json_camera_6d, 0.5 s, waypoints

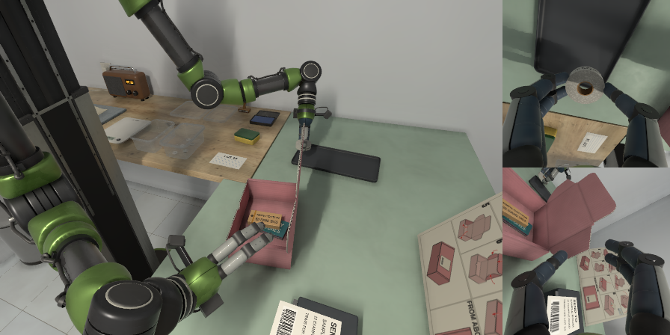R 6 132 469, 75 -38 54, 26 -59 -77, 55, tips 0 -37 146, 12 36 147, -12 35 147. L 192 -89 975, 5 80 59, -18 59 -79, 48, tips 0 32 145, 12 -33 146, -12 -33 146. Base. Camera 588, -4 -80 -59
{"right": {"position": [0.006, 0.132, 0.469], "rotation": [-0.609, -0.717, 0.340, 0.262, -0.586, -0.767], "gripper": 0.055, "thumb": [0.000, -0.037, 0.146], "index": [0.012, 0.036, 0.147], "middle": [-0.012, 0.035, 0.147]}, "left": {"position": [0.192, -0.089, 0.975], "rotation": [0.982, 0.066, -0.176, -0.180, 0.591, -0.786], "gripper": 0.048, "thumb": [0.000, 0.032, 0.145], "index": [0.012, -0.033, 0.146], "middle": [-0.012, -0.033, 0.146]}, "base": [0.000, 0.000, 0.000]}

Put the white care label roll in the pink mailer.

{"right": {"position": [0.005, 0.132, 0.468], "rotation": [-0.609, -0.717, 0.340, 0.261, -0.586, -0.768], "gripper": 0.055, "thumb": [0.000, -0.038, 0.146], "index": [0.012, 0.036, 0.147], "middle": [-0.012, 0.035, 0.147]}, "left": {"position": [0.076, -0.072, 0.881], "rotation": [0.985, -0.013, -0.172, -0.128, 0.612, -0.781], "gripper": 0.033, "thumb": [0.000, 0.020, 0.142], "index": [0.012, -0.022, 0.144], "middle": [-0.012, -0.022, 0.144]}, "base": [0.000, 0.000, 0.000]}
